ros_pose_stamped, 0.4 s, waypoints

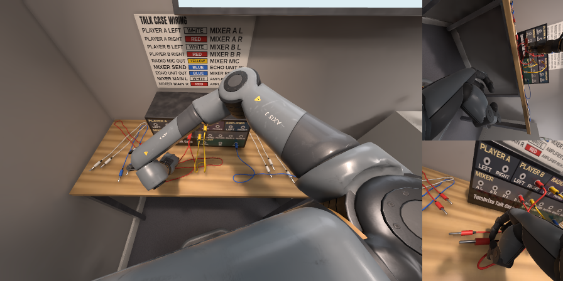R 465 90 850, 14 21 -97, 81 -59 -1, 0, tips 16 33 108, 24 48 109, 6 44 67, -13 41 60. L 85 146 736, 21 -96 19, -87 -9 49, 12, tips 17 -26 108, 26 -66 109, 6 -44 75, -13 -40 66. Base. Head -16 52. Camera 122 -21 1439, 59 -17 -79, -28 -96 0
right_pose: {position: {x: 0.4653, y: 0.0904, z: 0.8500}, orientation: {x: -0.885, y: -0.448, z: -0.113, w: 0.064}}
right_gripper: {position: 0.0000}
right_thumb: {thumb_x: 0.0159, thumb_y: 0.0325, thumb_z: 0.1075}
right_index: {index_x: 0.0240, index_y: 0.0477, index_z: 0.1089}
right_middle: {middle_x: 0.0056, middle_y: 0.0442, middle_z: 0.0673}
right_ring: {ring_x: -0.0134, ring_y: 0.0415, ring_z: 0.0596}
left_pose: {position: {x: 0.0849, y: 0.1462, z: 0.7360}, orientation: {x: 0.580, y: -0.258, z: 0.457, w: 0.623}}
left_gripper: {position: 0.0123}
left_thumb: {thumb_x: 0.0175, thumb_y: -0.0260, thumb_z: 0.1080}
left_index: {index_x: 0.0257, index_y: -0.0659, index_z: 0.1091}
left_middle: {middle_x: 0.0056, middle_y: -0.0438, middle_z: 0.0747}
left_ring: {ring_x: -0.0131, ring_y: -0.0400, ring_z: 0.0665}
base: {forward: 0.0000, left: 0.0000, turn_left: 0.000}
head: {pan: -0.286, tilt: 0.909}

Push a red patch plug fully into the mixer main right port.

right_pose: {position: {x: 0.4613, y: 0.0911, z: 0.8505}, orientation: {x: -0.887, y: -0.444, z: -0.113, w: 0.064}}
right_thumb: {thumb_x: 0.0176, thumb_y: 0.0370, thumb_z: 0.1061}
right_index: {index_x: 0.0239, index_y: 0.0433, index_z: 0.1056}
right_middle: {middle_x: 0.0056, middle_y: 0.0442, middle_z: 0.0680}
right_ring: {ring_x: -0.0134, ring_y: 0.0409, ring_z: 0.0616}
left_pose: {position: {x: 0.0848, y: 0.1460, z: 0.7362}, orientation: {x: 0.580, y: -0.258, z: 0.456, w: 0.623}}
left_gripper: {position: 0.0124}
left_thumb: {thumb_x: 0.0174, thumb_y: -0.0261, thumb_z: 0.1080}
left_index: {index_x: 0.0258, index_y: -0.0659, index_z: 0.1091}
left_middle: {middle_x: 0.0056, middle_y: -0.0442, middle_z: 0.0751}
left_ring: {ring_x: -0.0133, ring_y: -0.0400, ring_z: 0.0666}
